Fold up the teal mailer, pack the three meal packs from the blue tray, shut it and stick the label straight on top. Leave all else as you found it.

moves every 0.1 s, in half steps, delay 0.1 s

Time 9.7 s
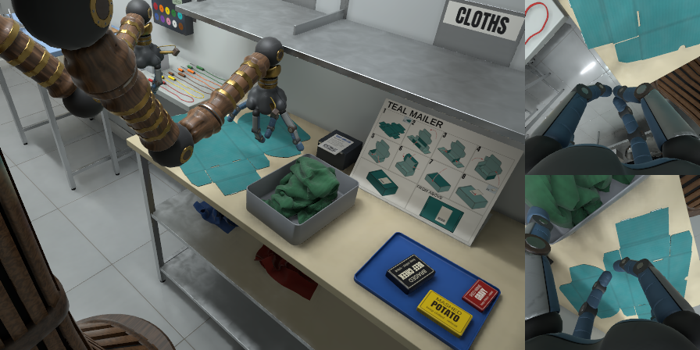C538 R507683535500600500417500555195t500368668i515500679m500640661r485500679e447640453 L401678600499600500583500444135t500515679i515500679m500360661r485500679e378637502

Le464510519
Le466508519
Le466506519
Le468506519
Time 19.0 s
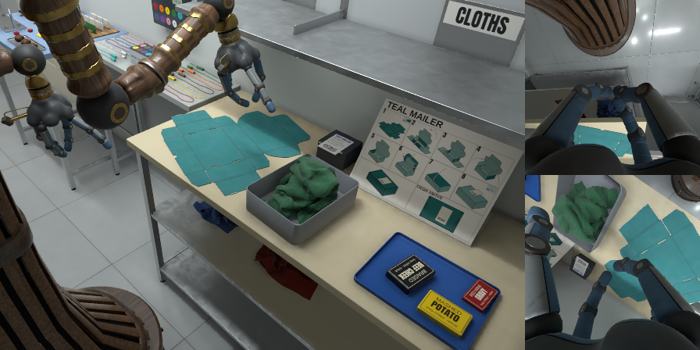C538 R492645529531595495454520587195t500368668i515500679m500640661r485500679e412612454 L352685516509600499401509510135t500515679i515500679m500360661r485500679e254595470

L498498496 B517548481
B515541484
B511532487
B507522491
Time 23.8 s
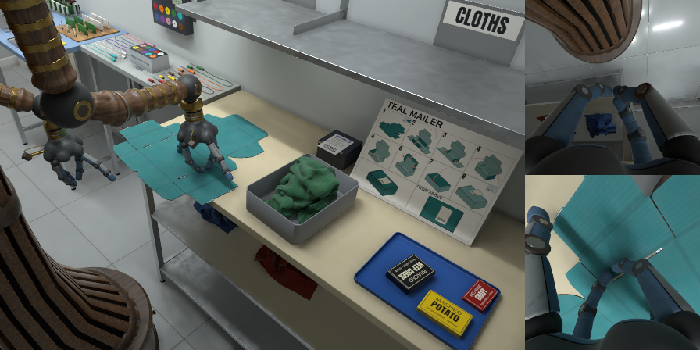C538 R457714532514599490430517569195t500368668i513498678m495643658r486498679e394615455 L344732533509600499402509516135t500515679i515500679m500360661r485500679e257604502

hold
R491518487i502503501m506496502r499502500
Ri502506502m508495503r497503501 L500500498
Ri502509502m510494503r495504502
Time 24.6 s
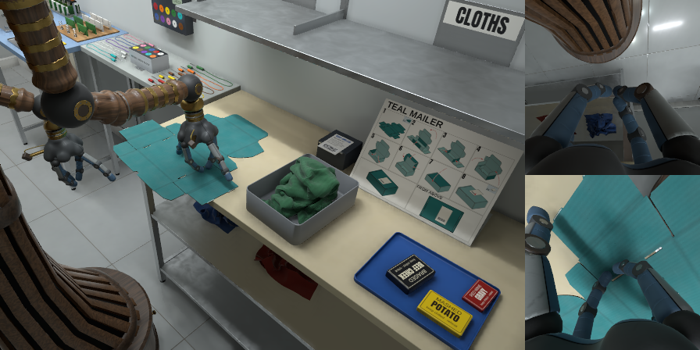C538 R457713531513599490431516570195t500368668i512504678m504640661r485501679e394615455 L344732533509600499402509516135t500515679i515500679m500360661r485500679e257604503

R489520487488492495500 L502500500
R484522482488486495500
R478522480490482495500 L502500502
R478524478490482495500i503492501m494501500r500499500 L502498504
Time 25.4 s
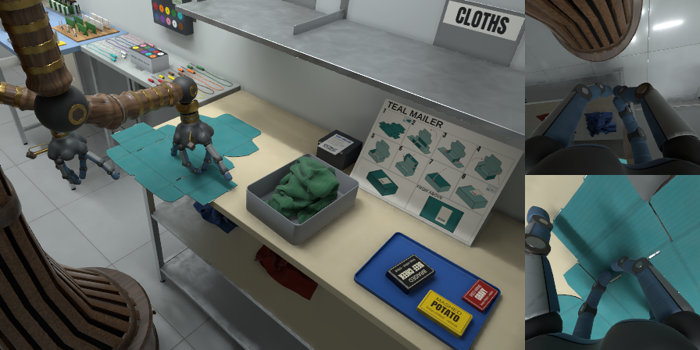C538 R454714530514599492423516562195t500368668i515494678m493641660r486498678e392615451 L349731536509600499402509516135t500515679i515500679m500360661r485500679e261605504

Ri509502505m507499501r500503502 L538484520
L527470513
Ri498510501m510497502r496502502 L519456508500498500500m497496497
Ri497512500m510495503r493504502 L515448508m493492494
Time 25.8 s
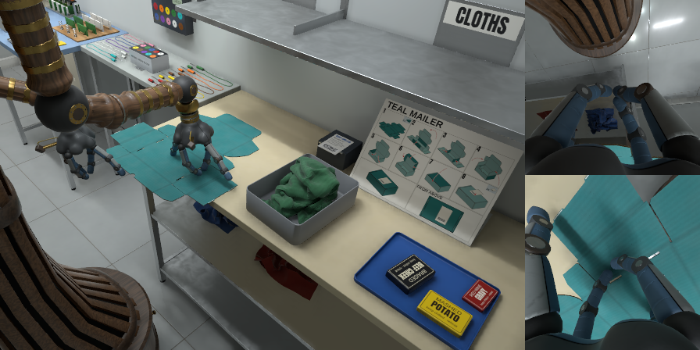C538 R454714530514599490424517562195t500368668i514494679m495642659r488498678e392615451 L354724538509600499402509517127t500515679i515500679m503368667r485500679e262606506

Ri497512500m510495503r492505501 L519446512m490489492
Ri500512501m510495503r492507501 L524446520m490488491
Ri504512502m510495503r490508503 L529452527m491488491
Ri509512504m510495503 L533462533
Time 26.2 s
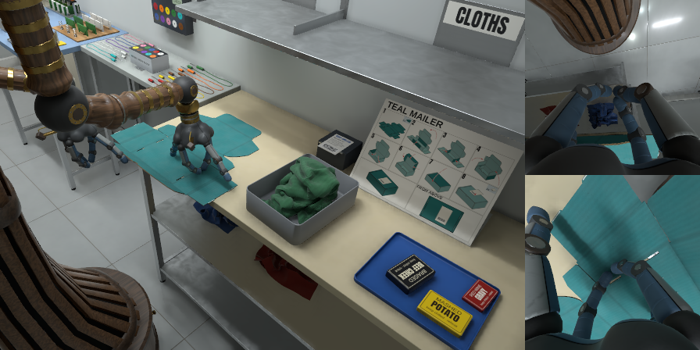C538 R454714529513599491424516563195t500368668i509501677m498642659r485502677e392615451 L358715542509600499402509517132t500515679i515500679m495363663r485500679e262606506

L537470536500496502500m501493495
L538476540500496504500m507497497
L540484542499498506500m511499498
L542490542501498512500m509500498
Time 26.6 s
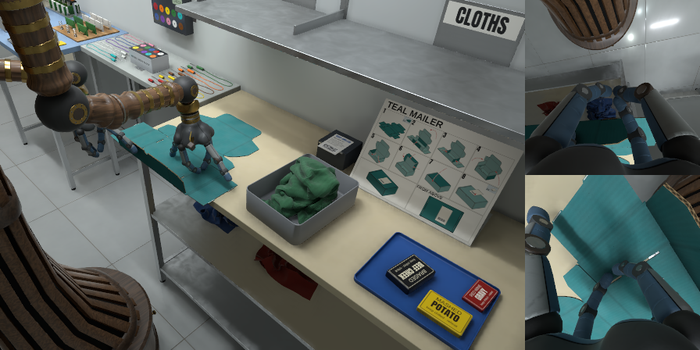C538 R454714529513599491424516563195t500368668i510504677m501642659r484504677e392615451 L366710551504600499402505517129t500515679i515500679m507366664r485500679e270610510

R493520489491494493500 L540496538502496516500m502498498
L533502531504496517500m491494497
L518504518503496508500m489493496
L502504502500496496500m489492496
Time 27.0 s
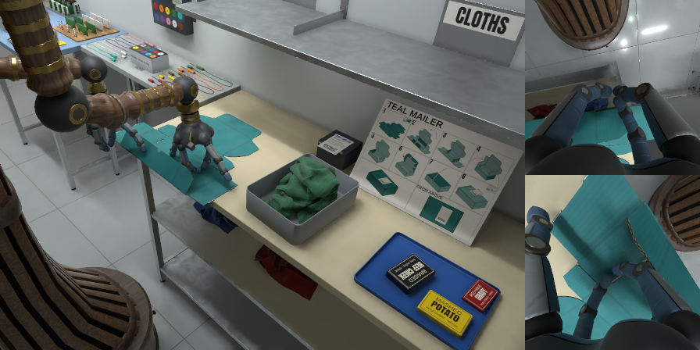C538 R454714529513599491424516563195t500368668i510504677m501642659r484504677e392615451 L371710556498600500402498517132t500515679i515500679m506364663r485500679e280613516

L485502488499494490500m490492495
L474498475497496486500m490493495
L466492462497496488500m490498498
L451488451m493502501
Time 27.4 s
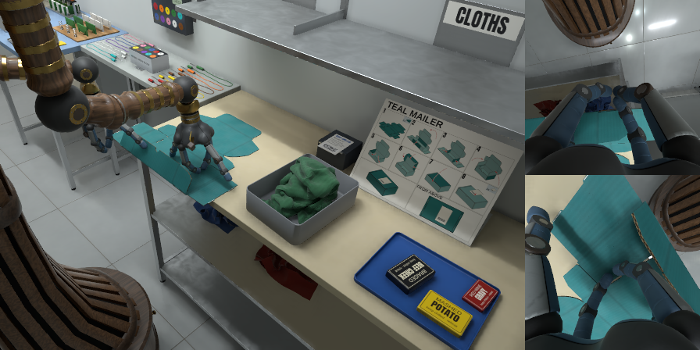C538 R454714529513599491424516563195t500368668i510504677m501642659r484504677e392615451 L365709549507600499401507516138t500515679i515500679m494357659r485500679e271610510

L445484448m499504502
L446480457500496500500m507504502
L448470475500494498500m509502502
L446454497500490498500m505499500
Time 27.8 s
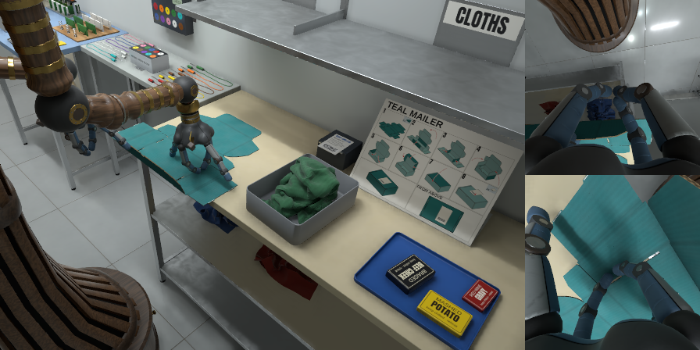C538 R454714529513599491424516563195t500368668i510504677m502642659r484504677e392615451 L353703542508600499401508512134t500515679i515500679m500361661r485500679e258604503

L451450507500490498500m501499499
L465460509500492500500
L479476506500494500500m500499499
L492490501
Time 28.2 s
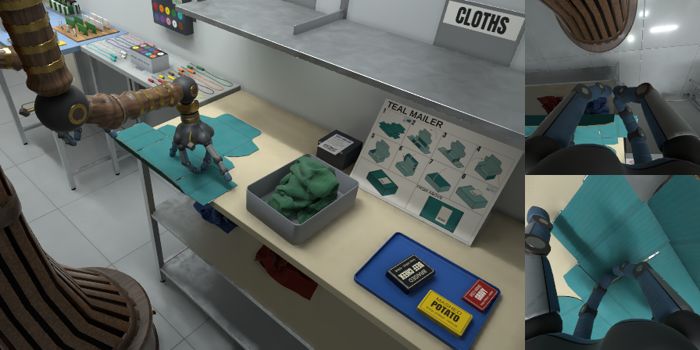C538 R454714529513599491424516563195t500368668i510504677m502642659r484504677e392615451 L347695544509600500401509507134t500515679i515500679m500361661r485500679e251599498

L498498500
hold
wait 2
Lt500510500m500501501
Lt500510499m500512509
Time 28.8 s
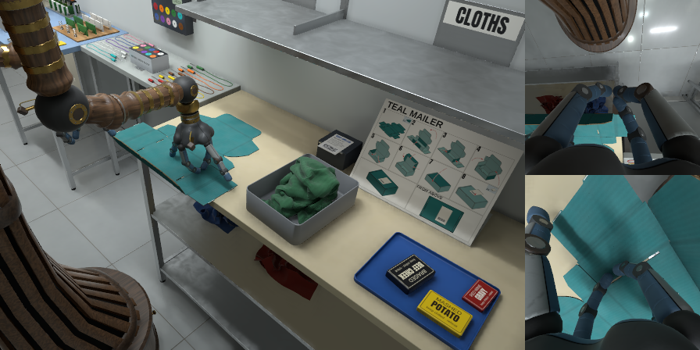C538 R454714529513599491424516563195t500368668i510504677m502642659r484504677e392615451 L346695544509600500401509506138t500517679i515500679m500360660r485500679e251599498

Lt500515503m500515510
Lt500528508m500517510
Lt500528507m500517509
Lt500529505m500518508
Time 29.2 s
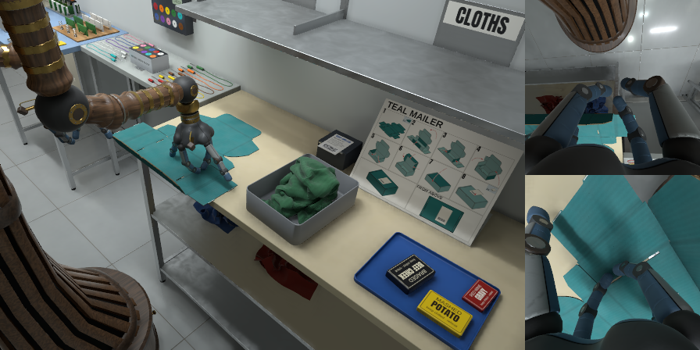C538 R454714529513599491424516563195t500368668i510504677m502642659r484504677e392615451 L346695544509600500401509506149t500550686i515500679m500381674r485500679e251599498

Lt500529501m500516506
Lt500529500m500511504
Lt500529497m500509502
Lt500529494m500507501
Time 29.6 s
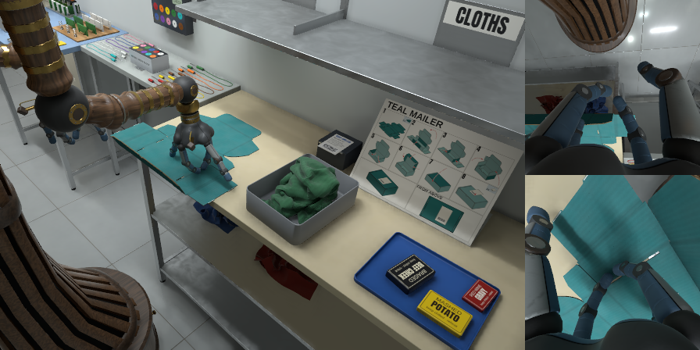C538 R454714529513599491424516563195t500368668i510504677m502642659r484504677e392615451 L347695544509600500401509506168t500583686i515500679m500395679r485500679e251599498

Lt500529492m500506500
Lt500528490m500506500
R493518491 L502500500498500500500t500527487m500506500
R493506491 L505498507494496501500t500526485m500506500
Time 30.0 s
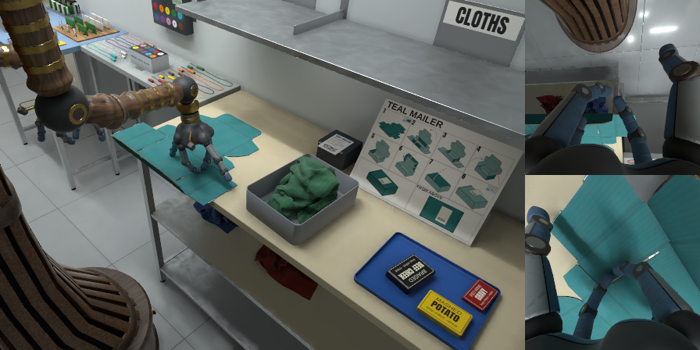C538 R454714529513599491424516563195t500368668i511506677m502641660r483504678e392615451 L347695544509600498401509506195t500625671i515500679m500405679r485500679e251599498

R495490491 L512496517490490501500t500525483
R495470493491496491500i504489501m496499500r505493500 L521494528484482500500t500518487
R493454493491498489500i500488499m490501499r508492499 L527490537480476502500t500512490
R477456484487500487500i498491499m493502499r506495499 L530488541476474502500t500507494
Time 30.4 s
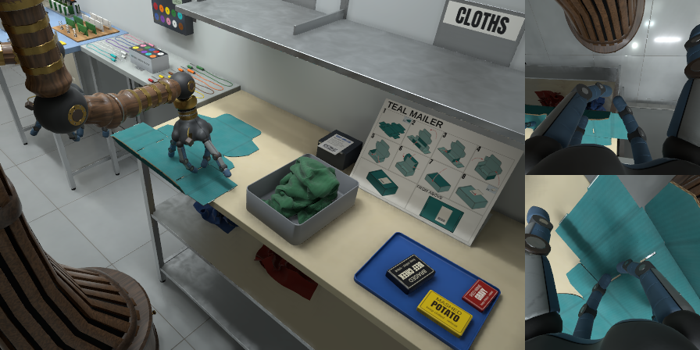C538 R453708528517598487424522562195t500368668i516500679m500638662r483500680e391616449 L351694549509599489401508493195t500647656i515500679m500407679r485500679e260604500

R463464472484504482500i499499500m499502499 L530490543474474501500
R449466465480506478500i499501500m502502499r500501500 L532490545474474501500t500501499
R442466460478508478500m502501500 L532490543474474501500
R444468460478508478500 L532490543474474501500
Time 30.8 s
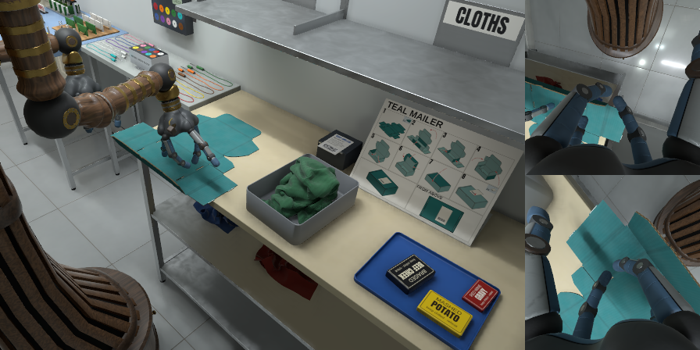C538 R442699520532590471433543560195t500368668i515499679m499641660r485500679e388616443 L359691560512594469405503469195t500650653i515500679m500407679r485500679e275611508

R449472463480508480500 L532490543474474501500
R461484472485506485500 L530490543474474501500
R474496479489504489500 L530490543476474502500
R485510486 L532490543476472502500
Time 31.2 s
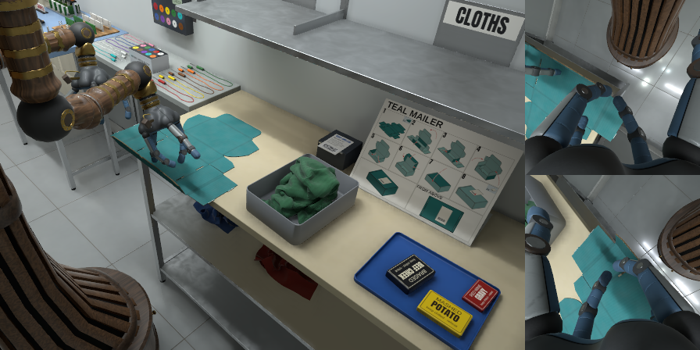C538 R436696514540583462440555558195t500368668i515500679m500641661r485500679e387616441 L366689568518588456412495453195t500650653i515500679m500407679r485500679e288614518

R494518495 L532490543474472501500
R498516498 L530490543474474501500
R498512498 L530490543476474502500
R496512496m500498501 L530490541476474502500
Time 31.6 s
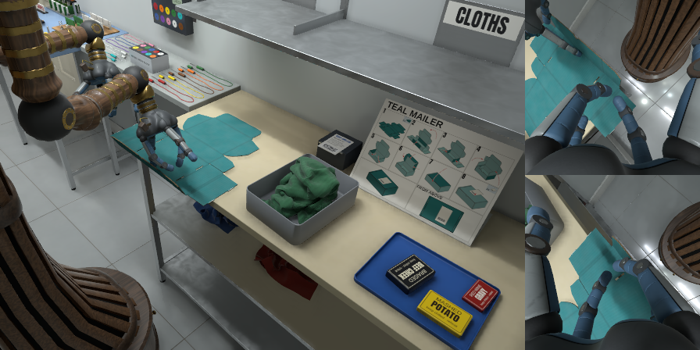C538 R435699514540583462440555558195t500368668i515500679m500640661r485500679e387616442 L373687577527578444424482438195t500650653i515500679m500407679r485500679e299616529

R496514496m500497501 L530490541476474502500
R498514496m501497501 L530490541476474502500
R498512496496500498500m502497502 L530490541476472502500
Rm503498501 L530490541476472502500
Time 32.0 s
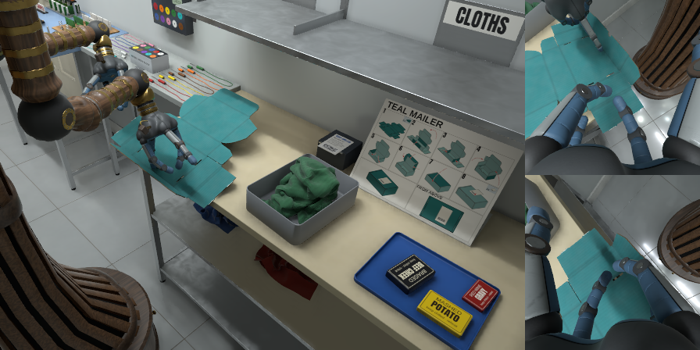C538 R434702514539584462440555558195t500368668i515500679m501638662r485500679e387616442 L381684588540566436440466428195t500650653i515500679m500407679r485500679e307615540

Rm502501500 L530490541476472502500
Rm501503498 L530492539476474502500
Rm498505497 L533494537474474501500
Rm496506496 L533496533474474501500
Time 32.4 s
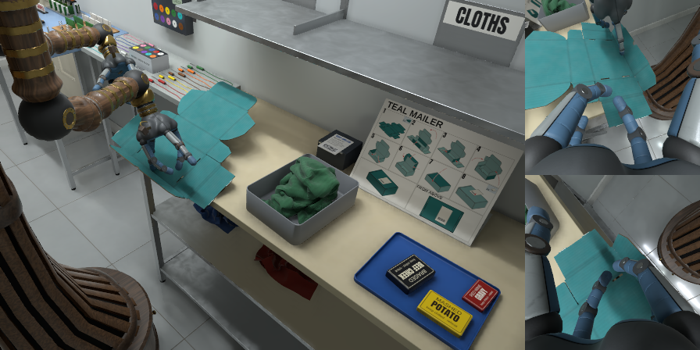C538 R434702514540583461440555558195t500368668i515500679m502639661r485500679e387616442 L388682596551554433453452426195t500650653i515500679m500407679r485500679e314613551

R500502498m495506496 L533502527476474502500
Rm494504497 L536508520474474503500
Rm494500500 L539514514474474503500
Rm496496502 L539518510474476503500
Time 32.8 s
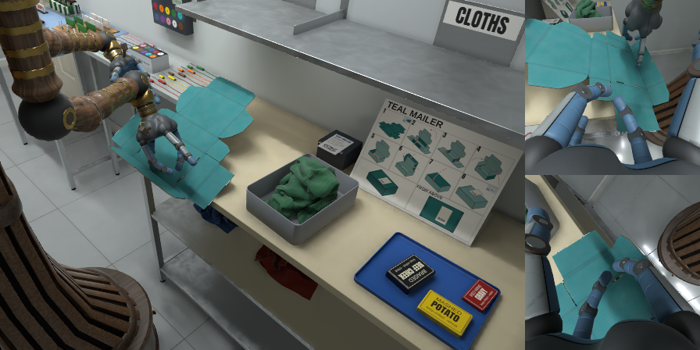C538 R434702513540583461439556557195t500368668i515500679m498643659r485500679e387616442 L398684601564540434470434431195t500650653i515500679m500407679r485500679e319610559

Rm498496502 L539520508474476503500
Rm501495503 L539518508474478503500
Rm504495503 L536518506476480504500
Rm506495503 L528512505482484502500
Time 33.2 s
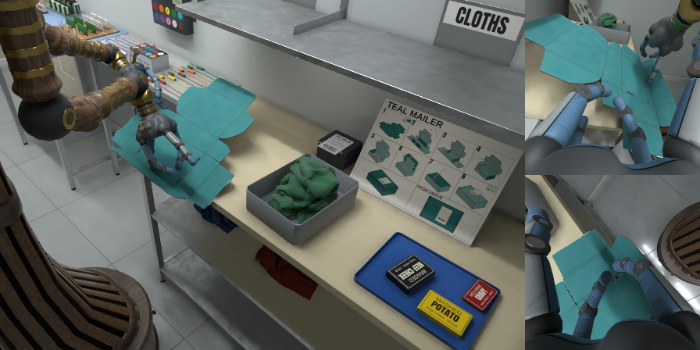C538 R434702514539584462439555557195t500368668i515500679m500639661r485500679e387616442 L406688603573528438482420443195t500650653i515500679m500407679r485500679e324606568

Rm505497502 L518508500490488503500
Rm503500500 L508502497496494502500
Rm498502499
Rm494504498
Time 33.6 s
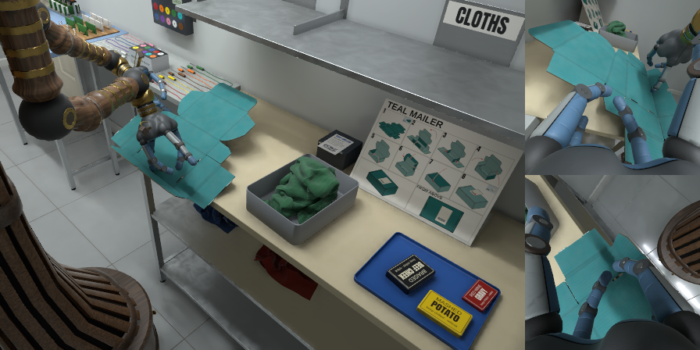C538 R434702514539583461440555558195t500368668i515500679m503638661r485500679e387616442 L408689604575527439485418445195t500650653i515500679m500407679r485500679e326605570

Rm491505497
Rm490506496
Rm491504497
Rm494500500
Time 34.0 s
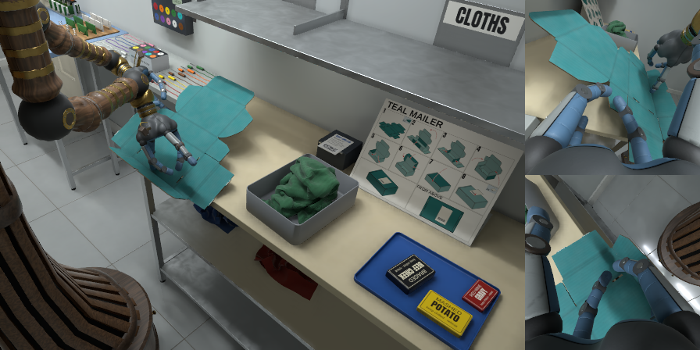C538 R434702513540583461439556557195t500368668i515500679m495643659r485500679e387616442 L408689604575527440485418445195t500650653i515500679m500407679r485500679e326605570

Rm500497502
Rm505497502
Rm510497502 L501500494
Rm510496502 L508502481500498500500
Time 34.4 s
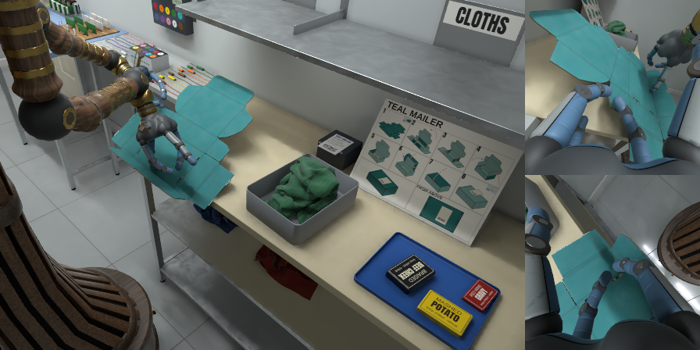C538 R434702514540583461440555557195t500368668i515500679m502642660r485500679e387616442 L408689603575527440485418445195t500650653i515500679m500407679r485500679e326605570

Rm509496502 L521504466500496500500
Rm503495503 L537506451
Rm496496503 L549504447500498500500
Rm490497502 L556506445
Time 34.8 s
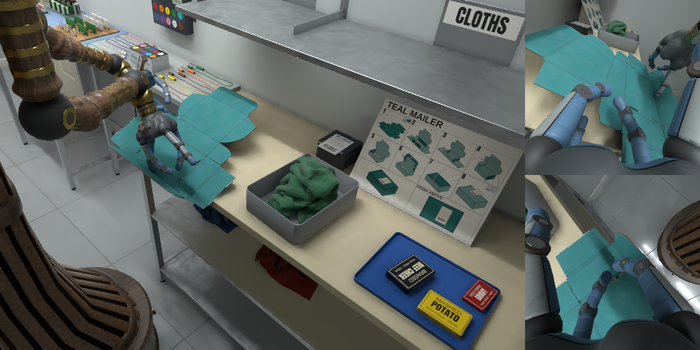C538 R434702514539583461440555558195t500368668i515500679m506639661r485500679e387616442 L417691593576527441486418445195t500650653i515500679m500407679r485500679e326608562

Rm490498502 L555506449
Rm490499501 L544504458
R502498500m490501499 L531502471
R502490502m491502498 L514500485
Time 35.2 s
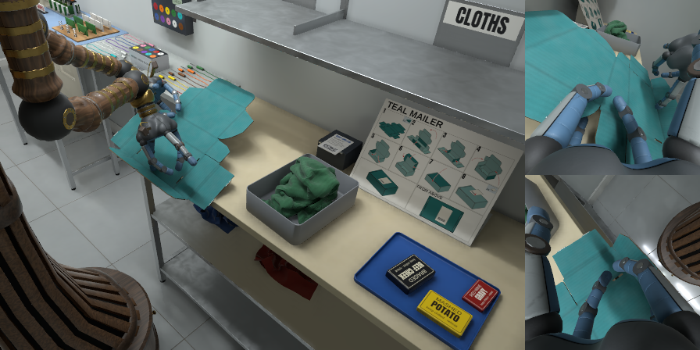C538 R434702513540583461439555557195t500368668i515500679m497639662r485500679e387616442 L426692586576527441486418445195t500650653i515500679m500407679r485500679e328608558

R502480502m495503498
R502470502m503503498
R504466500502502498500m510502499
R508476503504502502500m510500500 Lm500502500
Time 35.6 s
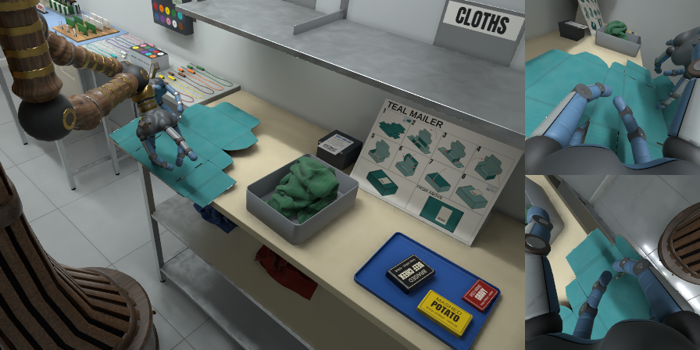C538 R435696514540583462440555558195t500368668i515500679m497642660r485500679e387616441 L426692585576527441486418445195t500650653i515500679m500407679r485500679e328608558

R514494503507500509500m504499501
R522514506515498515500m499499501 Lm500503500
R529528507520498522500 Lm501502500
R533536509524500524500
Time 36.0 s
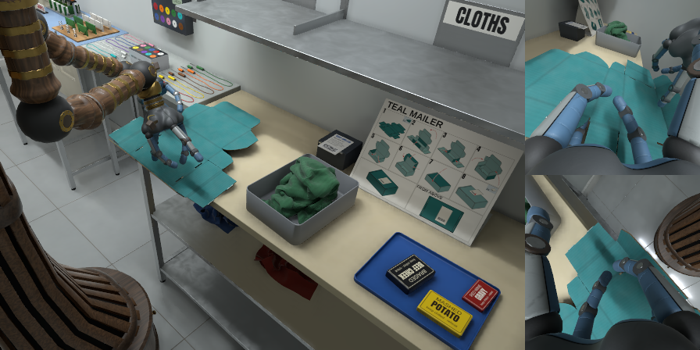C538 R439699517530591470434542562195t500368668i515500679m501641660r485500679e387616440 L426692585576527441486418445195t500650653i515500679m500409679r485500679e328608558

R533536509524500522500
R529530511520498518500 Lm501500501
R525526512517498514500 Lm500499501
R521526516509500507500 Lm500498501
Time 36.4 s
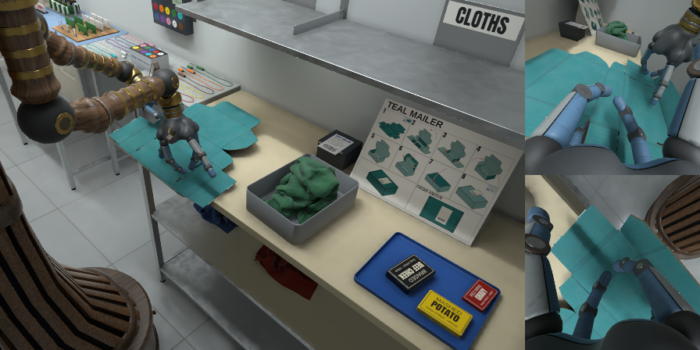C538 R446707520516598485429522567195t500368668i515500679m500641660r485500679e387616440 L426692585576527441486418445195t500650653i515500679m500407679r485500679e328608558

R517528516 Lm499499500
R509528511
R502528502m499499501 Lm499502499
R498530496m497496502 Lm500505499
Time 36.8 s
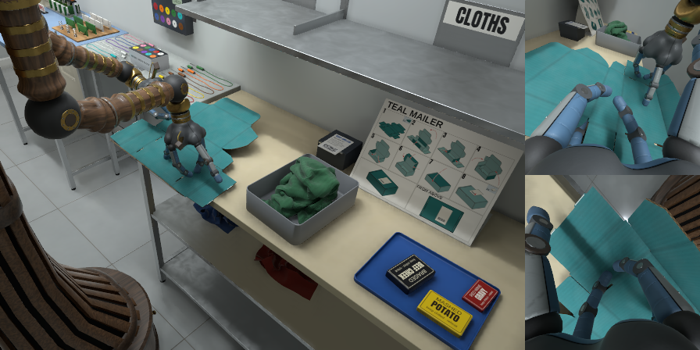C538 R448712523513598488428518567195t500368668i515500679m502642659r486500679e389616444 L426692585576527441486418445195t500650653i515500679m499403678r485500679e328608558

R498530496m495495503 Lm501508500
R500526498m493495503 L494494495502506498500m503512501
R504522500493506493500i500501500m491495503r498503501 L489492493505512494500m505517503
R506520501i501503501r497506502 L483490488507520493500m506516503
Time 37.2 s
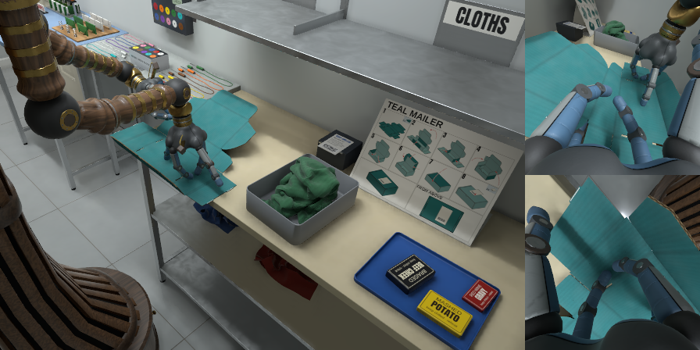C538 R448714523512599489427516567195t500368668i514498678m500640661r486498678e389616445 L425691584574526438482419444195t500650653i515500679m500406678r485500679e329607560

Ri501505501m491496502r497508502 L478492482511526491500
Ri502507502r495510503 L476496478519528490500m500513503
Ri502508503m494497502r493511504 L472502473523526490500m495511503
L471506471525524490500m490509503
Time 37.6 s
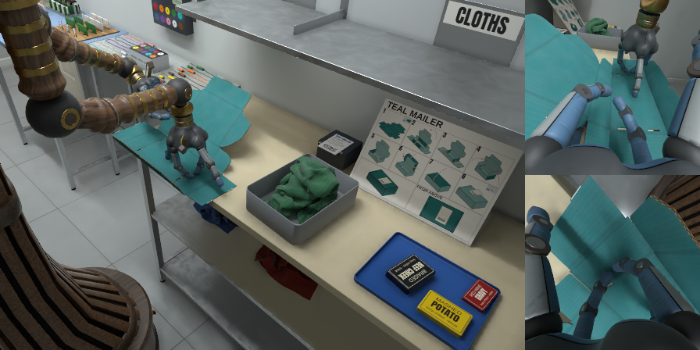C538 R449713524512599489427516567195t500368668i514500679m497640660r487503678e389616445 L418691580563531429464430438195t500650653i515500679m503410680r485500679e329607561

L471508471527522489500m487507501
L473510471525520486500m488504499
L472512473525518486500m493502498
L470516477526518484500m501501498
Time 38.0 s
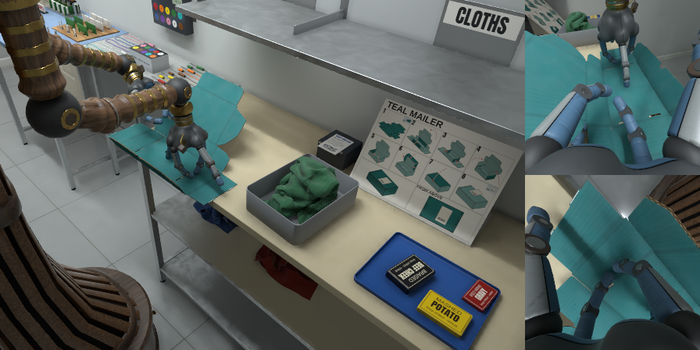C538 R449713524512599488428517567195t500368668i513501679m497641660r487505679e390616446 L413693576557539428450446432195t500650653i515500679m491407679r485500679e324610554

L470516479526516482500m510502499
L474516479526514482500m512506500
L476516480528512481500m512511502
L478518480528508479500m512515503
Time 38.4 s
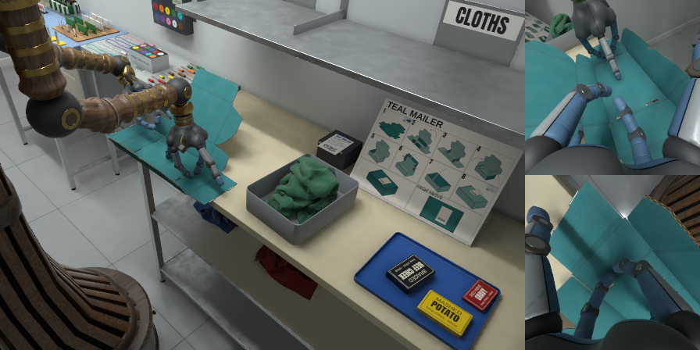C538 R449713524512599489428517567195t500368668i513501679m497641660r487505679e390616446 L407698572556546431436471429195t500650653i515500679m501404677r485500679e317613547

L480520478528506479500m512513503
L482520476528502479500m509512503
L486520479526500480500m502511503
L490518483519502486500m494511503
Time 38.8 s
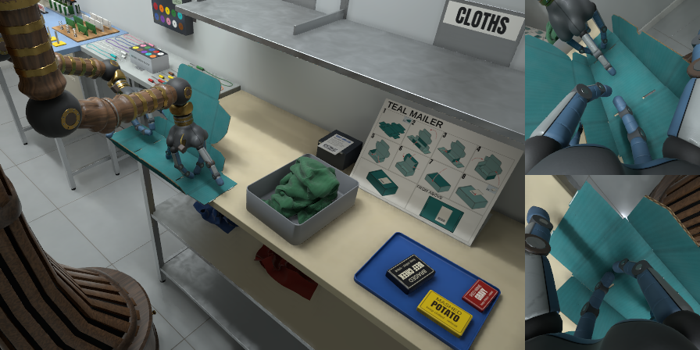C538 R449713524512599489428517567195t500368668i513501679m497641660r487505679e390616446 L404702569562550440433495426195t500650653i515500679m507409679r485500679e308615538

L493516487511502489500m488509502
Lm488508501
Lm488506499
Lm491504498
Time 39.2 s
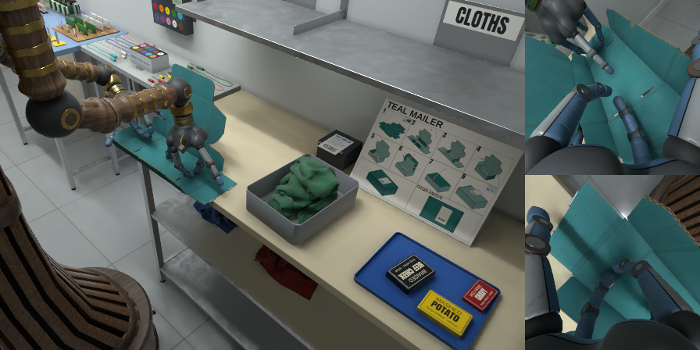C538 R449713524512599489428517567195t500368668i513501679m497641660r487505679e390616446 L404704568564550441432500426195t500650653i515500679m496409680r485500679e307615537

Lm496501498
L496502496m505501499
Lm512503500
Lm512506501
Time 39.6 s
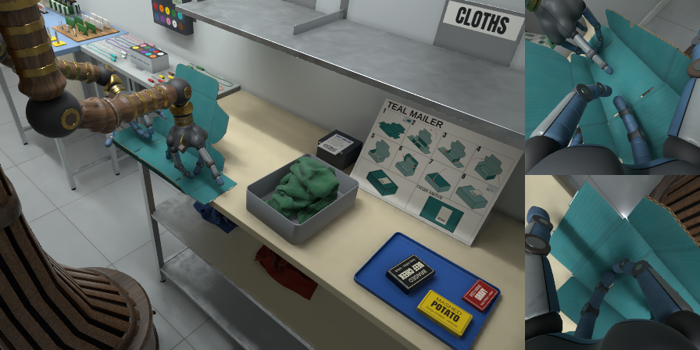C538 R449713524512599488428517567195t500368668i513501679m497641660r487505679e390616446 L403704568564550441432499426195t500650653i515500679m496405677r485500679e307615537

Lt500485513m510502502r492500501
L498500496502500500500t500473520m503501502
Lt500469520m500514501r492500500
Lt500473514m499517502r492500500
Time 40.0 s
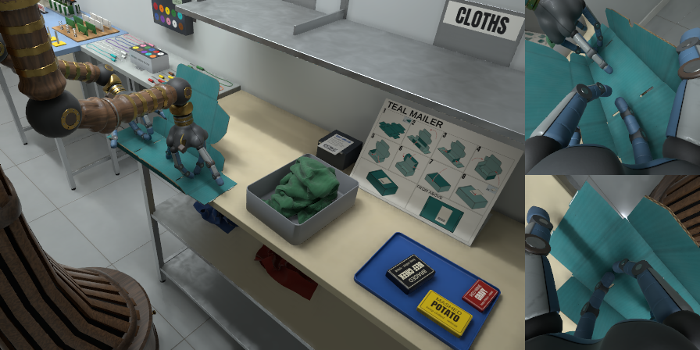C538 R449713524512599489428517567195t500368668i513501679m497641660r487505679e390616446 L403704568563550441432498426195t500627671i515500679m501405678r477500679e307615537

Lt500467513r492500500
Lt500463512m499512502r492500500
Lt500463509r492500499
Lt500470503r492500499
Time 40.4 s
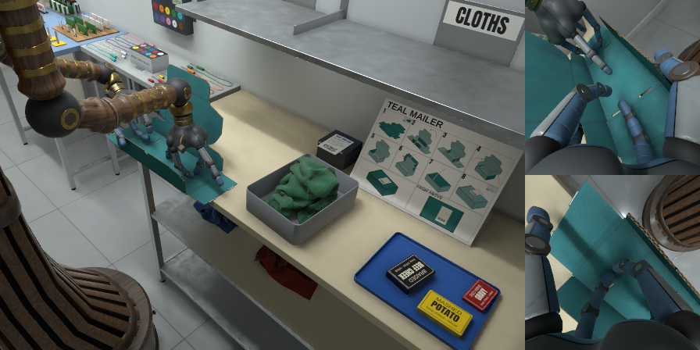C538 R449713524512599489428517567195t500368668i513501679m497641660r487505679e390616446 L403704568563550441432498427161t500591683i515500679m501411679r469500679e307615538

Lt500493499r492500499
Lt500517495r491500499
Ri503498499m506499501r496491500
Ri507497500m509498501r495488500 Lt500520495r489500501
